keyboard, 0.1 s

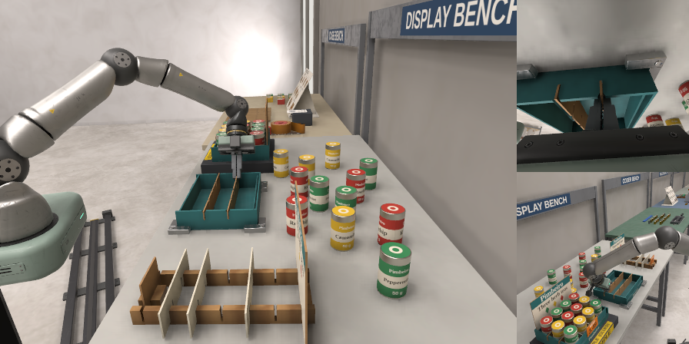R -86 393 986, -2 82 -57, 100 0 -4, 2. Base. Camera 449, -2 36 93, 100 5 0

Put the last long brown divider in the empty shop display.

> z20
